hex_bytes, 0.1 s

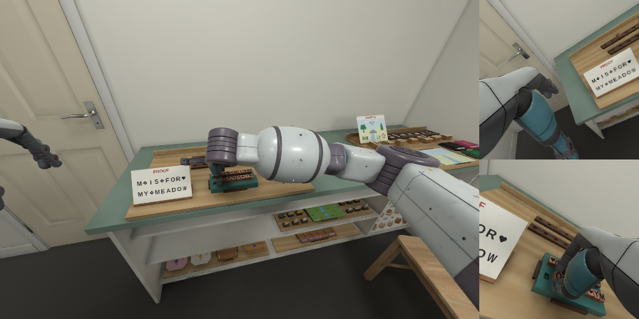R -81 382 497, -3 99 15, -11 -16 98, 6, tips 21 39 153, 24 74 155, 9 56 79. L -444 206 263, 0 100 0, 27 0 -96, 119, tips 22 14 152, 30 -130 154, 6 -130 154. Base. Head -16 31. Camera 1252, 0 52 85, 100 0 0

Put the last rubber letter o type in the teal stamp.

80780180C800800800FFF800800800800800800800800800800800800800800800000800800800800800800800800800800800800800800
